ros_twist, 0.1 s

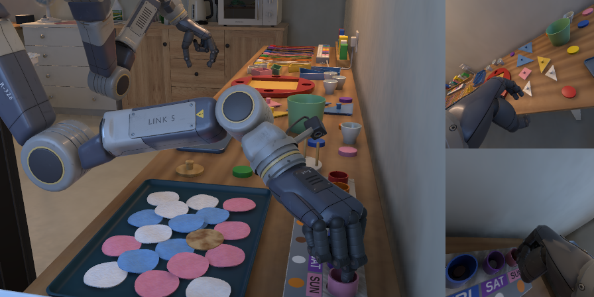R 665 -319 46, 22 -19 -96, 74 -61 29, 0, tips 21 44 80, 17 48 125, 6 44 75, -10 40 66, -22 39 60. L 260 552 142, 0 0 -100, -94 -34 0, 45, tips 16 -17 124, 24 -77 126, 6 -77 125, -10 -41 66, -21 -39 59. Base. Camera 621 -814 384, -19 92 -35, 98 21 -1

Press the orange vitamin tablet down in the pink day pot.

right_twist: {linear: {x: -0.001, y: -0.002, z: -0.048}, angular: {x: 0.00, y: 0.00, z: 0.00}}
right_gripper: {position: 0.000}
right_thumb: {thumb_x: 0.000, thumb_y: 0.000, thumb_z: 0.000}
right_index: {index_x: 0.000, index_y: 0.000, index_z: 0.000}
right_middle: {middle_x: 0.000, middle_y: 0.000, middle_z: 0.000}
right_ring: {ring_x: 0.000, ring_y: 0.000, ring_z: 0.000}
right_little: {little_x: 0.000, little_y: 0.000, little_z: 0.000}
left_twist: {linear: {x: 0.000, y: 0.000, z: 0.000}, angular: {x: 0.00, y: 0.00, z: 0.00}}
left_gripper: {position: 0.045}
left_thumb: {thumb_x: 0.000, thumb_y: 0.000, thumb_z: 0.000}
left_index: {index_x: 0.000, index_y: 0.000, index_z: 0.000}
left_middle: {middle_x: 0.000, middle_y: 0.000, middle_z: 0.000}
left_ring: {ring_x: 0.000, ring_y: 0.000, ring_z: 0.000}
left_little: {little_x: 0.000, little_y: 0.000, little_z: 0.000}
cmd_vel: {linear: {x: 0.000, y: 0.000}, angular: {z: 0.00}}
